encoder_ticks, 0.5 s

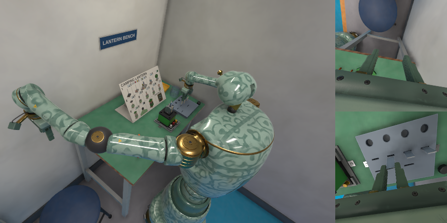R joints 77 50 -77 89 110 -105 57, 524 -305 101, 0 0 -100, 25 -97 0, 18. L joints 96 55 -66 35 117 -129 -51, 521 613 255, 0 0 -100, 97 25 0, 54. Torso joints 323. Base. Camera -92 611 923, 46 -57 -67, -63 -75 20
2929,2612,1169,3061,3301,851,2695,18,3145,2675,1302,2452,3377,580,1467,54,323,0,0,2048

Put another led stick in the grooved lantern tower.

3121,2575,1103,3118,3493,716,3065,14,3145,2674,1302,2450,3376,581,1466,54,323,0,0,2048
